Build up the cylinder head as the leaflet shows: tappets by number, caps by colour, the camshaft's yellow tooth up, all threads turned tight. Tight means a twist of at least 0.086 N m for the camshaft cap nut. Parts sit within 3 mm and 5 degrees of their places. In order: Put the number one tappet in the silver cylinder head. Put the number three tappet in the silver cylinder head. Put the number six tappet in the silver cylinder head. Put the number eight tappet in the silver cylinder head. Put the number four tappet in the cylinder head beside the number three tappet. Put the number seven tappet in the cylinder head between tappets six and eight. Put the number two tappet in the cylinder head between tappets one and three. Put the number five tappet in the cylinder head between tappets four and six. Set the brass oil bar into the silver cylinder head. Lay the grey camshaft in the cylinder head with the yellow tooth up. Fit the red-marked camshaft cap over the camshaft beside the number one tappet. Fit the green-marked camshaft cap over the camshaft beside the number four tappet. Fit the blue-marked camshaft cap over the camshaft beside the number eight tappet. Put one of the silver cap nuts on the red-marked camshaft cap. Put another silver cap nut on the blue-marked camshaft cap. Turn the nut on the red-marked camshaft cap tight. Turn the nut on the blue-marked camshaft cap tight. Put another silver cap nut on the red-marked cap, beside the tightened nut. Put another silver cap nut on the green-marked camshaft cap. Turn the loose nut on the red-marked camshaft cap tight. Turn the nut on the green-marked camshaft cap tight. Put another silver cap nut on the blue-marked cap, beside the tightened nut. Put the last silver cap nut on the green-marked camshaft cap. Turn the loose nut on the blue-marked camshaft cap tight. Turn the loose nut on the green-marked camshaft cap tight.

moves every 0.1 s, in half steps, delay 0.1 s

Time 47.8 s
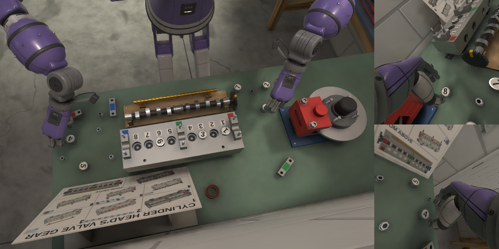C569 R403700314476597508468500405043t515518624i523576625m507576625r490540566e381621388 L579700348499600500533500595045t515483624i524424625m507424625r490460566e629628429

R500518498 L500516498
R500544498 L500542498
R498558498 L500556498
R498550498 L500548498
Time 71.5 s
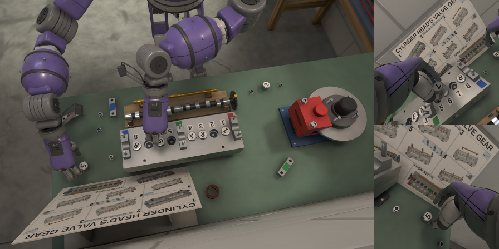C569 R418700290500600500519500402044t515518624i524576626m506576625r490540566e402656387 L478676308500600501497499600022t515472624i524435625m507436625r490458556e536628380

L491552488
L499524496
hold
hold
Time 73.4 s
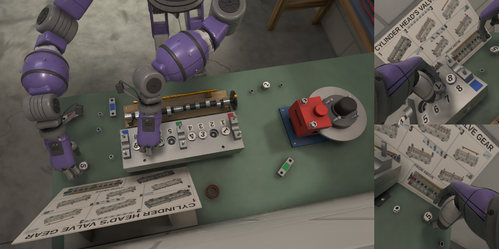C569 R418700290500600500519500402044t515518624i524576626m506576625r490540566e402656387 L474690305500600500501500600022t515472624i524435625m507436625r490458556e529635382

hold
hold
hold
Lt501490497i499506498m499505498
Lt501500500i500501500m500501500
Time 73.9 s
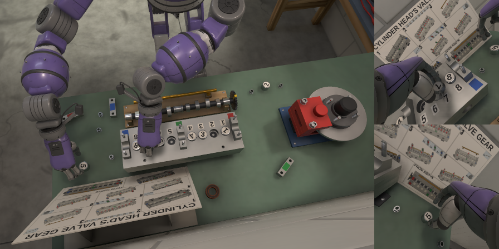C569 R418700290500600500519500402044t515518624i524576626m506576625r490540566e402656387 L474692305500600500501500600022t515472624i524435625m507436625r490458556e528635382

Lt500501500i500499500m500499500
Lt500501500i500498500m501498500
Lt500501500i500497500m500497500
Lt500502500i500497500m500497500
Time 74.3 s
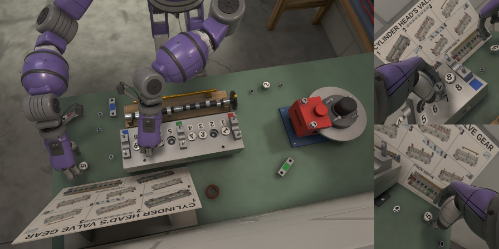C569 R418700290500600500519500402044t515518624i524576626m506576625r490540566e402656387 L474692305500600500501500600027t515475624i524433626m507434626r490458556e528635382

Lt500505500i500495500m500493500r500501504
Lt500504500r500502506
Lt500502500r500502506
Lm500499500r500501505
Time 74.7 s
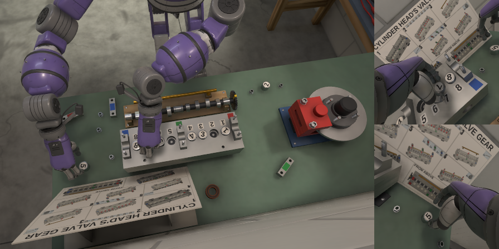C569 R418700290500600500519500402044t515518624i524576626m506576625r490540566e402656387 L474692305500600500501500600037t515479624i524428626m507427626r490459561e528635382

L500484502r500500504
L503454504
L517430511t500504500i500496500m500497500
L542422524r500500501e577458486
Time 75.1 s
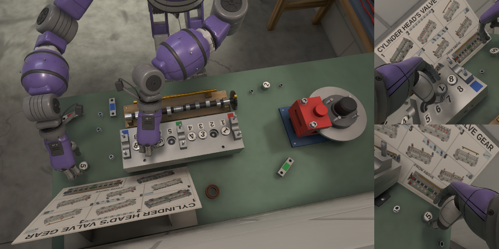C569 R418700290500600500519500402044t515518624i524576626m506576625r490540566e402656387 L474686305500600500501500600037t515479624i524427626m507427626r490460565e530633381

L565436539502502500500t500503500e606464488
L582458550e620478497
L590482559e622492509
L594492560e621496520
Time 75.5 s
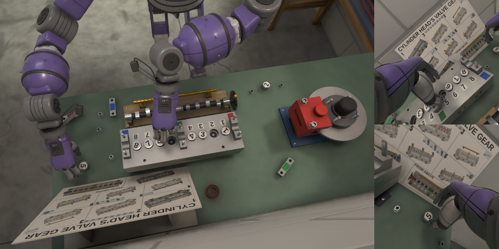C569 R418700290500600500519500402044t515518624i524576626m506576625r490540566e402656387 L488674313500600499501501600044t515482624i524424626m507424626r490460566e549627379

L594504560502502500500e614502527
L597514562e609508534
L596516560e603510542
L594518558502502500500e598508549
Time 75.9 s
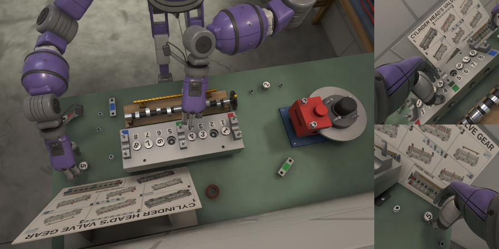C569 R418700290500600500519500402044t515518624i524576626m506576625r490540566e402656387 L507675326500600499502501600044t515482624i524424626m507424626r490460566e573627384

L594524560
L592526560
L589524557
L591528557502502500500e579506575
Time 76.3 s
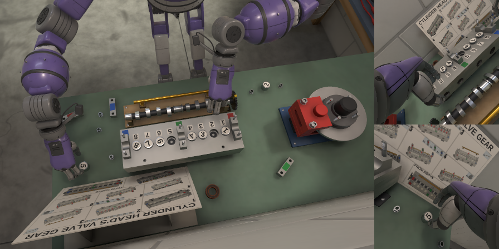C569 R418700290500600500519500402044t515518624i524576626m506576625r490540566e402656387 L526679338500600499503501600044t515482624i524424626m507424626r490460566e593630396

L589530557e574502581
L592530559
L590532559502502500500
L589532557
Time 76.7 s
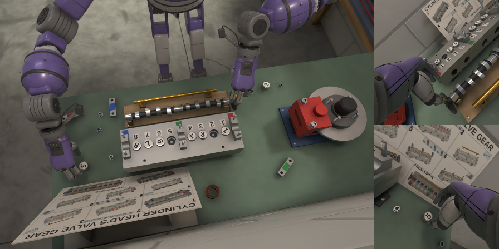C569 R418700290500600500519500402044t515518624i524576626m506576625r490540566e402656387 L545685349500600500504500600044t515482624i524424626m507424626r490460566e608631412

L589534557
L587534555
L589536557500502500500
L587536553
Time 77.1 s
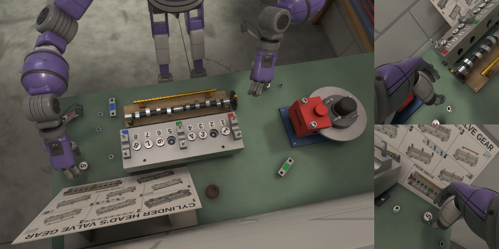C569 R418700290500600500519500402044t515518624i524576626m506576625r490540566e402656387 L563692361500600500505500600044t515482624i524423626m507424626r490460566e619632434

L587536553
L580534551
L559526539
L531514520
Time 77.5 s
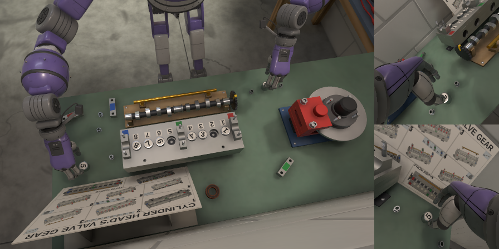C569 R418700290500600500519500402044t515518624i524576626m506576625r490540566e402656387 L580699372500600500506500600044t515482624i524424626m507424626r490460566e623629454

hold
L500500498502502500500
hold
L500500500500500500500
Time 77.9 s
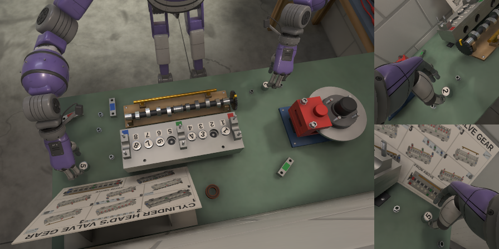C569 R418700290500600500519500402044t515518624i524576626m506576625r490540566e402656387 L582700373500600500507500600044t515482624i524424626m507424626r490460566e623628458

R500514500 L500514500
R498540498 L498540498
R498556498 L497554496
R500554498 L499552496
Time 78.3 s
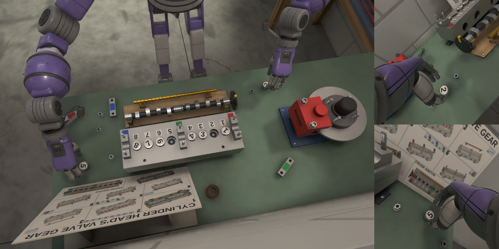C569 R417705290500600500519500402044t515518624i524576626m506576625r490540566e403657387 L582705373500600500507500600044t515482624i524423626m507424626r490460566e623629456

R500538500500500500500 L500538498e499506484
R498524502 L500522502
R500514500 L500510500
hold
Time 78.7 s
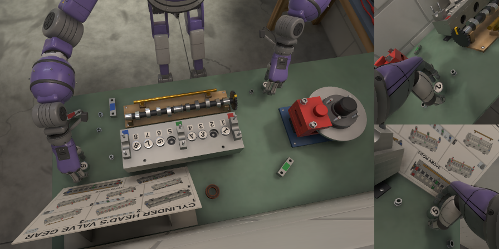C569 R417712290500600500519500402044t515518624i524576626m506576625r490540566e405659387 L582712373500600500507500600044t515482624i524423626m507424626r490460566e622631453

hold
hold
Rt500505500i500494500m500495500 L500500500t500494500i500506500m500506500
Rt500511500i500488500m500489500 Lt500488500i500512500m500512500
Rt500511500i500487500m500488500 Lt500488500i500513500m500512500
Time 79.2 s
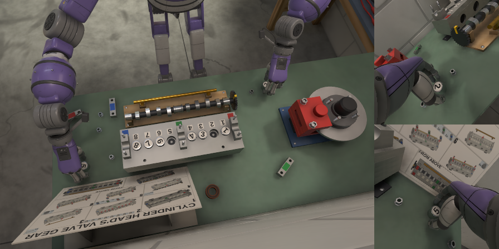C569 R417713289500600500519500402041t515519624i524575626m506575625r490540566e406660387 L582712373500600500507500600042t515481624i524425626m507425626r490460566e622632453

Rt500509500i500493499m500495500 Lt500498499i499502499m499502499
Rt500499500 Lt501492498i499503499m499503498r500500498
Rt501507498i499495498m500497498r500500499 Lt502484495i499506497m499506496r500500497
Rt501515496i499491498m500492497r500500497 Lt502480494i499509497m500509496r500500497
